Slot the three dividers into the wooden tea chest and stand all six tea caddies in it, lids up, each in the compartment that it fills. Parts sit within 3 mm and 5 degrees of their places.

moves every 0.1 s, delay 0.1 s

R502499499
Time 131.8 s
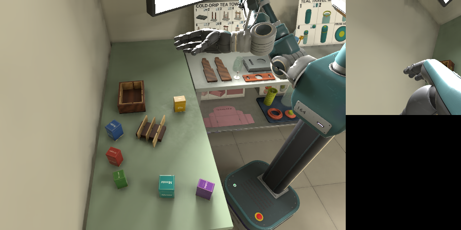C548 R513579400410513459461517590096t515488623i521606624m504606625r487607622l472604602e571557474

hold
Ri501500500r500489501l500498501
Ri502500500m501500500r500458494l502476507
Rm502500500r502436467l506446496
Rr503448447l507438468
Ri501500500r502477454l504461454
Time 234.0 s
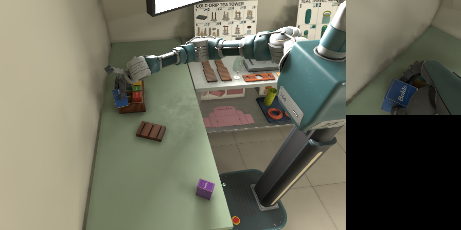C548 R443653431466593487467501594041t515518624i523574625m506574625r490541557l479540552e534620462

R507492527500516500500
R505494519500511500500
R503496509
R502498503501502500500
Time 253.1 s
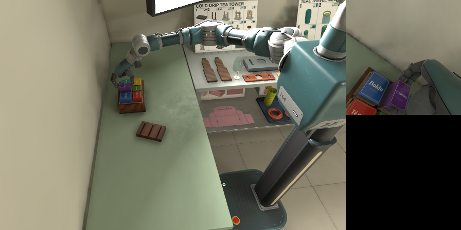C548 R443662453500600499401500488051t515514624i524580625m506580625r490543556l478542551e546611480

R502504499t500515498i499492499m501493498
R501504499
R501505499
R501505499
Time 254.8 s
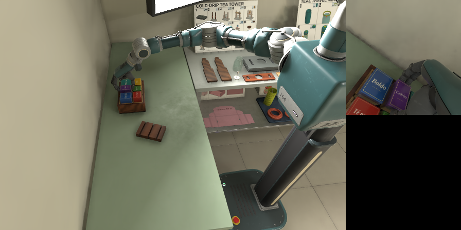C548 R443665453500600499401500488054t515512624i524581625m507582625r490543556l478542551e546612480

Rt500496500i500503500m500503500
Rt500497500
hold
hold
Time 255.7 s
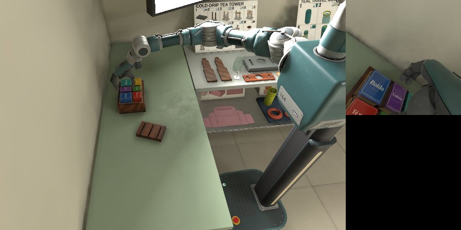C548 R443662453500600499401500488061t515509624i524585625m507585625r490543556l478542551e546611480

R519462495t500484500i500517500m500516500r500498507l501498506
R533467492t501484498i500515499m500516500l501499503
R540473490r500500504
R540478489500500500500i500504499r500500502l500500502
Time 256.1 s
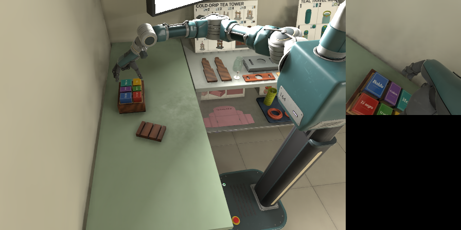C548 R452648451500600499401500488096t515490624i524603625m507603626r490540563l478540556e552606485

R532484491r500500502
R523488493r500500502
R514493496r500500502l500500502
hold
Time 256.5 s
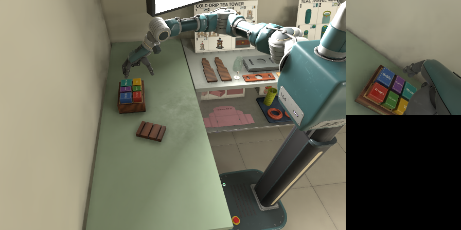C548 R464642448500600499401500488096t515487623i524606624m507606625r490541565l478540558e560602491

hold
Rl501499501
hold
hold
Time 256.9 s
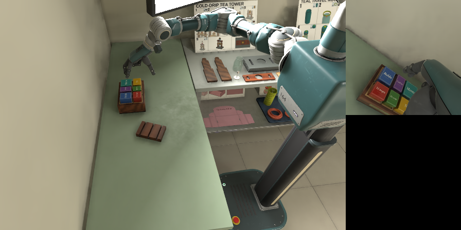C548 R465641448500600499401500488096t515487623i524606624m507606625r490541566l478539560e561602492

hold
hold
hold
hold
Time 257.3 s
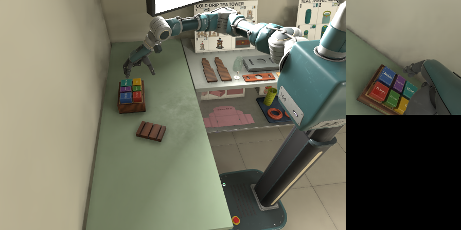C548 R465641448500600499401500488096t515487623i524606624m507606625r490541566l479539560e561602492

hold
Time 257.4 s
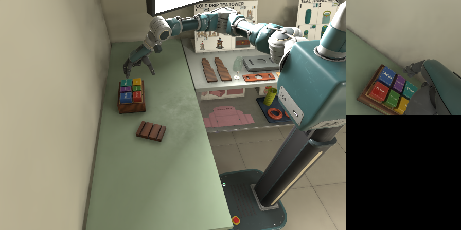C548 R465641448500600499401500488096t515487623i524606624m507606625r490541566l479539560e561602492

hold
hold
hold
hold
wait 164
done
